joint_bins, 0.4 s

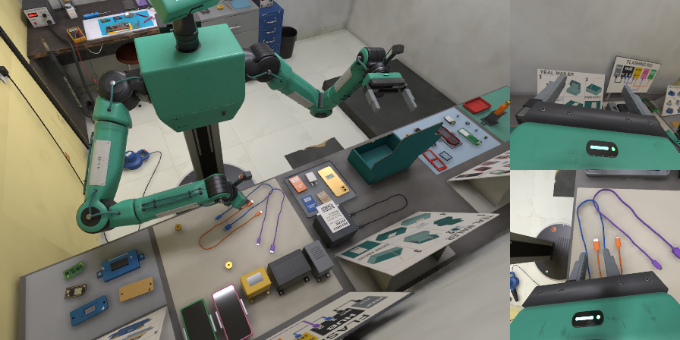R joints 59 25 -79 115 75 -72 -26, 407 57 904, -17 45 -88, 94 34 -1, 32. L joints 3 46 53 128 -102 73 -1, 464 521 1275, 97 -21 -13, -20 -98 7, 110. Torso joints 676. Base. Camera 892 -94 1816, -53 22 -82, 35 94 2

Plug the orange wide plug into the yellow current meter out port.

118 123 121 119 114 137 129 74 128 128 128 128 128 128 128 255 128 128 128 128
